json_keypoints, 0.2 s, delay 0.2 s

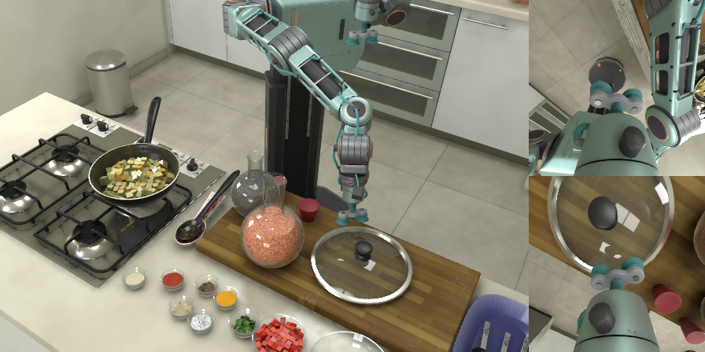R 753 -99 98, 23 1 -97, 0 -100 -1, 40. L 488 -20 433, 0 0 -100, 0 -100 0, 40. Camera 1607 -517 999, -75 17 -64, 21 98 1
{"right": {"points": [725.3, -100.2, 215.1, 753.2, -69.1, 98.7, 752.9, -129.1, 98.0]}, "left": {"points": [487.8, -20.5, 553.3, 487.9, -50.5, 433.3, 487.9, 9.5, 433.3]}}

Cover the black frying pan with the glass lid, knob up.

{"right": {"points": [731.5, -98.7, 192.5, 759.8, -68.1, 76.0, 760.1, -128.1, 75.8]}, "left": {"points": [488.2, -20.1, 553.1, 488.3, -50.1, 433.1, 488.3, 9.9, 433.1]}}
